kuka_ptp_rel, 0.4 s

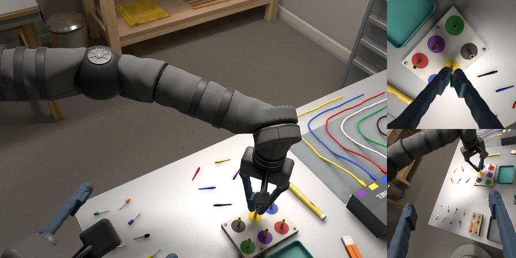R joints 51 39 -18 142 -136 110 8, 419 -85 375, 44 69 -57, 66 -69 -31, 124. L joints 85 5 -103 37 -110 94 -122, 699 104 64, -1 0 -100, -82 58 1, 4. Camera 453 -341 798, 15 69 -71, 98 -21 0

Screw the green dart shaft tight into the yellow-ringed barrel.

L: GRIP(0.0)
